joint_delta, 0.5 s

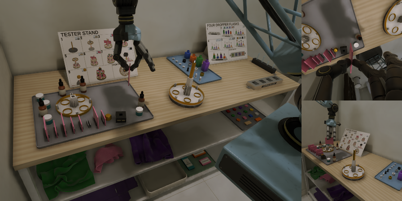R joints -41 47 -46 91 35 69 111, 715 145 253, -20 0 -98, -57 -81 12, 0, tips 0 -13 175, 30 99 175, 0 9 178, -30 99 175. Torso joints 584. Camera 40 601 684, 60 -53 -60, -60 -79 10

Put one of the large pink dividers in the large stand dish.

R605490456526524515523500t500510496i500500500m500484493r500500500
